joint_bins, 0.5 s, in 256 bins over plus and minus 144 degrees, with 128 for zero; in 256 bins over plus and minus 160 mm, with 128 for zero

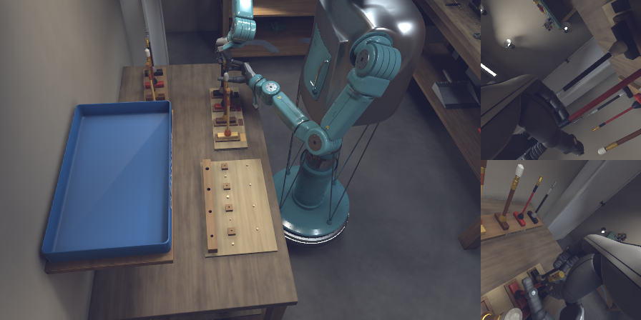R joints 105 14 -113 104 81 -102 156, 436 -121 244, 0 1 -100, 37 -93 0, 29, tips 16 24 124, 24 67 125, 6 68 125. L joints 20 8 -62 95 -65 -11 -3, 438 -137 203, 97 -26 0, 26 96 -11, 31, tips 13 4 124, 20 -41 115, 5 -43 110. Torso joints 395. Base. Camera 536 1050 1104, -10 -63 -77, -99 11 4

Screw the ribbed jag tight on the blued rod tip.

133 142 121 146 104 151 91 69 128 128 128 128 128 128 128 128 128 128 128 128 128 128 128 128 74 128 128 128 128 129 127 129 129 128 128 128 128 128
